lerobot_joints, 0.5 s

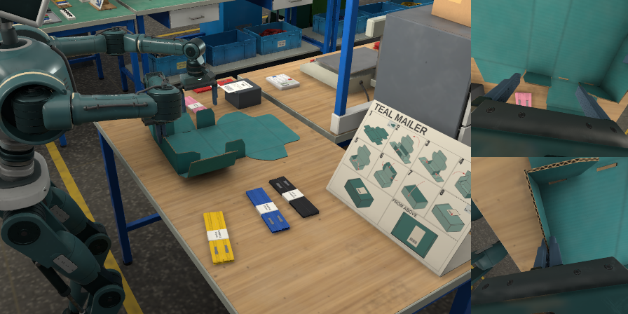R joints 85 10 -100 93 84 -80 -8, 406 27 55, 0 -1 -100, 100 3 0, 3. L joints 82 20 -83 64 83 -89 -45, 578 113 110, 1 -4 -100, -100 -3 -1, 110. Torso joints 429. Base. Camera 83 -1348 849, 34 78 -53, 91 -41 -1
{"right_j1.pos": 84.7, "right_j2.pos": 9.5, "right_j3.pos": -100.4, "right_j4.pos": 92.6, "right_j5.pos": 84.2, "right_j6.pos": -79.6, "right_j7.pos": -7.7, "right_grip.pos": 2, "left_j1.pos": 82.3, "left_j2.pos": 19.7, "left_j3.pos": -83.1, "left_j4.pos": 63.9, "left_j5.pos": 82.7, "left_j6.pos": -88.7, "left_j7.pos": -44.7, "left_grip.pos": 100, "t1.pos": 428.7, "forward.pos": 0.0, "left.pos": 0.0, "turn_left.pos": 0.0}

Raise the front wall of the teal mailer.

{"right_j1.pos": 83.9, "right_j2.pos": 9.5, "right_j3.pos": -100.9, "right_j4.pos": 91.9, "right_j5.pos": 83.9, "right_j6.pos": -78.9, "right_j7.pos": -8.2, "right_grip.pos": 0, "left_j1.pos": 78.7, "left_j2.pos": 16.7, "left_j3.pos": -86.3, "left_j4.pos": 52.5, "left_j5.pos": 81.6, "left_j6.pos": -82.7, "left_j7.pos": -52.5, "left_grip.pos": 100, "t1.pos": 427.7, "forward.pos": -0.1, "left.pos": 0.0, "turn_left.pos": 0.0}
